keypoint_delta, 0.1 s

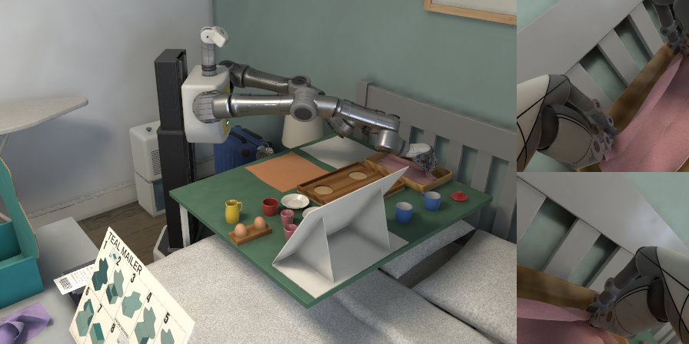R 652 920 1765, 44 90 8, 88 -45 15, 0, tips 18 47 134, 27 55 136, 4 52 135, -11 51 132. L 543 920 1919, 27 96 5, -95 28 -15, 0, tips 20 -55 130, 28 -62 136, 5 -59 135, -11 -53 132. Base. Camera 978, -1 47 88, 100 1 0

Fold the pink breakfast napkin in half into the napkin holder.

R493482496512495505510493506t505539477i491475487m501489494r500500500 L492480496510498503510496504t503474484i493524489m500511494r500500500 B500500500
